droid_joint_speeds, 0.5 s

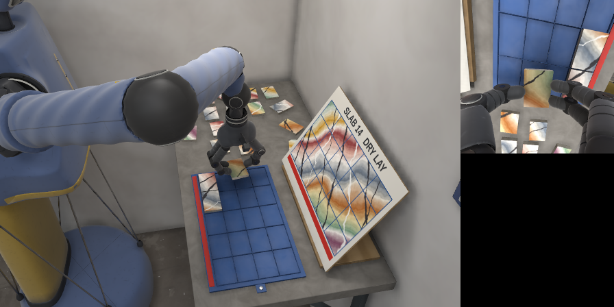R joints 123 37 -122 123 -67 15 -19, 641 -174 892, 1 1 -100, -98 -19 -1, 41, tips 0 -32 159, 15 31 160, -15 31 160. Torso joints 555. Base. Camera 539 -1137 1810, 6 74 -66, 100 -10 -1

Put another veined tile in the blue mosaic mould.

[0.18, 0.49, -0.18, 0.24, -0.14, -0.06, -0.18, 0.82, 0.000, 0.000, 0.000, 0.000, 0.000, 0.000, 0.000, 0.000, 0.000, 0.001, 0.000, 0.000, 0.000]
